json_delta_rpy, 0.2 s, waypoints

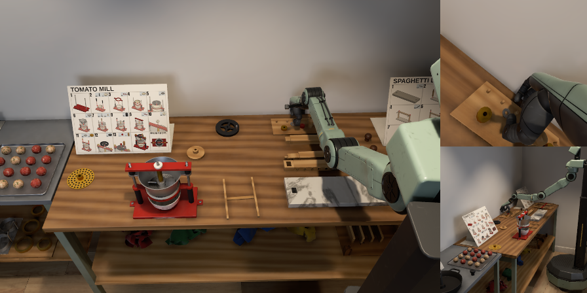R 859 143 836, 0 0 -100, 99 15 0, 19, tips 22 30 129, 23 83 130, 8 53 90, -14 48 80. Base. Camera -423 375 1948, 70 7 -72, 8 -100 -2

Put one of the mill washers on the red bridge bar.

{"arm": {"position": {"x": 0.1, "y": 0.0, "z": -17.2}, "thumb": {"thumb_x": -0.1, "thumb_y": 0.3, "thumb_z": 0.0}, "index": {"index_x": -0.1, "index_y": 0.4, "index_z": 0.3}, "middle": {"middle_x": -0.2, "middle_y": 0.0, "middle_z": -0.2}, "ring": {"ring_x": 0.0, "ring_y": 0.0, "ring_z": 0.4}}}
